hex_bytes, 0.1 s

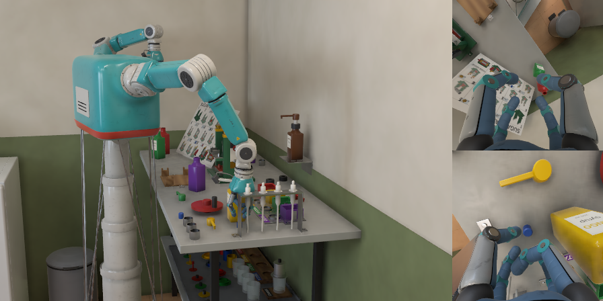R 43 595 1836, -9 99 9, 74 1 68, 30, tips 0 -22 123, -17 0 87, 0 22 123, -25 0 123. L -335 232 2749, -1 100 0, -94 -1 -34, 41, tips 0 27 123, 27 0 123, 0 -27 123, -27 0 123. Base. Camera 646, 0 21 98, 100 0 0

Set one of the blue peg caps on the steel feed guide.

7FA80A83C800800800C30800800800800800800800800800800800800800800800800800800AD3800800800800800800800800800800800800800800800
